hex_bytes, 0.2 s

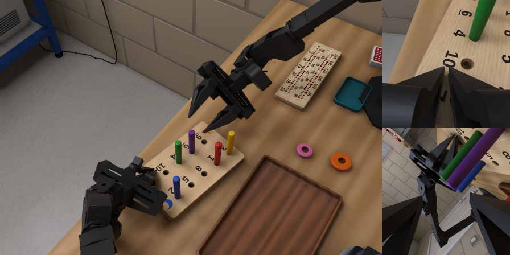R 14 658 494, -62 18 -76, 64 67 -36, 45. L -91 741 416, 36 66 66, 86 4 -51, 4. Camera 771, -1 81 59, 100 1 0

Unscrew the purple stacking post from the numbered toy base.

8CE8938377647D677A50D800800800800800800EF8
